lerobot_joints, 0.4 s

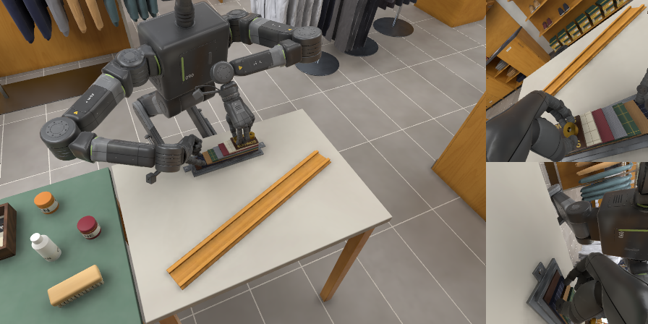R joints 88 66 -84 111 134 -81 -139, 367 -186 33, 17 60 -78, -96 27 0, 14, tips 14 27 124, 15 67 125, 7 44 74, -10 40 66, -22 39 60. L joints 109 10 -93 120 61 -95 105, 405 -54 76, 0 0 -100, -100 8 0, 17, tips 15 -29 124, 24 -61 125, 6 -61 125, -10 -43 56, -22 -42 51. Torso joints 176. Base. Camera 1026 -527 872, -50 40 -76, 63 78 0
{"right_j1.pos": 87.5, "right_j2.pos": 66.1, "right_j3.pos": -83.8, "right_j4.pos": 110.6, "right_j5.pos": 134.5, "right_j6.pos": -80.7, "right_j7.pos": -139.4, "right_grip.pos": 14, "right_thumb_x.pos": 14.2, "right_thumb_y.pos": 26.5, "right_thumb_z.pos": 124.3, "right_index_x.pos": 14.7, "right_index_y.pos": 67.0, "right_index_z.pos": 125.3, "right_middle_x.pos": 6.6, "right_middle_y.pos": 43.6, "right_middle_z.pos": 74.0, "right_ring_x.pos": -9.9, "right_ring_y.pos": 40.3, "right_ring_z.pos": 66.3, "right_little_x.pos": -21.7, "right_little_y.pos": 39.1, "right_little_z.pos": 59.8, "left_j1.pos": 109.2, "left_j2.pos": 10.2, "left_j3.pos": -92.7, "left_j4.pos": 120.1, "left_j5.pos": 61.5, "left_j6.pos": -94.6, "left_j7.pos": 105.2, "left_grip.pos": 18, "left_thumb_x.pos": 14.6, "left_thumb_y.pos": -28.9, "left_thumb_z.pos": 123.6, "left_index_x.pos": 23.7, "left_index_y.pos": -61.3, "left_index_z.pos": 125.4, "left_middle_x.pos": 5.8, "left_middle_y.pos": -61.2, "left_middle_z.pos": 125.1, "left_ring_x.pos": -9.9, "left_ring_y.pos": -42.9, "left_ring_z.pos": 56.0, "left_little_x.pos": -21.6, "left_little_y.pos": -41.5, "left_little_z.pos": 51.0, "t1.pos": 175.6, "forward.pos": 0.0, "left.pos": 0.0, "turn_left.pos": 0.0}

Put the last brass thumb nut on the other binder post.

{"right_j1.pos": 87.3, "right_j2.pos": 65.9, "right_j3.pos": -84.1, "right_j4.pos": 110.5, "right_j5.pos": 134.0, "right_j6.pos": -80.6, "right_j7.pos": -139.4, "right_grip.pos": 15, "right_thumb_x.pos": 15.3, "right_thumb_y.pos": 26.2, "right_thumb_z.pos": 124.4, "right_index_x.pos": 14.7, "right_index_y.pos": 67.1, "right_index_z.pos": 125.4, "right_middle_x.pos": 6.3, "right_middle_y.pos": 43.2, "right_middle_z.pos": 74.1, "right_ring_x.pos": -10.3, "right_ring_y.pos": 40.3, "right_ring_z.pos": 65.9, "right_little_x.pos": -21.5, "right_little_y.pos": 39.1, "right_little_z.pos": 59.9, "left_j1.pos": 107.5, "left_j2.pos": 24.1, "left_j3.pos": -92.3, "left_j4.pos": 121.4, "left_j5.pos": 66.4, "left_j6.pos": -63.8, "left_j7.pos": 56.1, "left_grip.pos": 3, "left_thumb_x.pos": 16.5, "left_thumb_y.pos": -50.8, "left_thumb_z.pos": 116.7, "left_index_x.pos": 21.7, "left_index_y.pos": -49.5, "left_index_z.pos": 120.8, "left_middle_x.pos": 5.9, "left_middle_y.pos": -50.8, "left_middle_z.pos": 120.2, "left_ring_x.pos": -10.0, "left_ring_y.pos": -43.2, "left_ring_z.pos": 55.8, "left_little_x.pos": -20.9, "left_little_y.pos": -40.7, "left_little_z.pos": 51.7, "t1.pos": 175.3, "forward.pos": -0.1, "left.pos": 0.0, "turn_left.pos": 0.0}
